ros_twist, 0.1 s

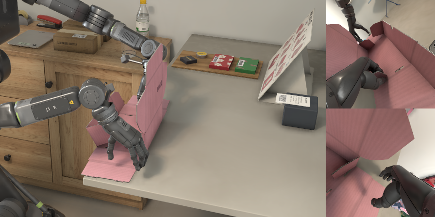R 580 -211 885, -8 0 -100, 99 8 -8, 71, tips 15 4 124, 21 90 125, 4 90 125, -13 90 122, -28 92 108. L 536 116 857, 9 -1 -100, -8 100 -2, 0, tips 16 -41 124, 21 -54 124, 4 -53 125, -13 -52 121, -24 -50 109. Base. Camera 997 -1363 1680, -23 86 -46, 96 28 4

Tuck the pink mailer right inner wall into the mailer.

right_twist: {linear: {x: -0.007, y: -0.002, z: -0.083}, angular: {x: 0.00, y: 0.00, z: 0.00}}
right_gripper: {position: 0.071}
right_thumb: {thumb_x: 0.000, thumb_y: 0.000, thumb_z: 0.000}
right_index: {index_x: 0.000, index_y: 0.000, index_z: 0.000}
right_middle: {middle_x: 0.000, middle_y: 0.000, middle_z: 0.000}
right_ring: {ring_x: 0.000, ring_y: 0.000, ring_z: 0.000}
right_little: {little_x: 0.000, little_y: 0.000, little_z: 0.000}
left_twist: {linear: {x: 0.000, y: 0.000, z: 0.000}, angular: {x: 0.00, y: 0.00, z: 0.00}}
left_gripper: {position: 0.000}
left_thumb: {thumb_x: 0.000, thumb_y: 0.000, thumb_z: 0.000}
left_index: {index_x: 0.000, index_y: 0.000, index_z: 0.000}
left_middle: {middle_x: 0.000, middle_y: 0.000, middle_z: 0.000}
left_ring: {ring_x: 0.000, ring_y: 0.000, ring_z: 0.000}
left_little: {little_x: 0.000, little_y: 0.000, little_z: 0.000}
cmd_vel: {linear: {x: 0.000, y: 0.000}, angular: {z: 0.00}}
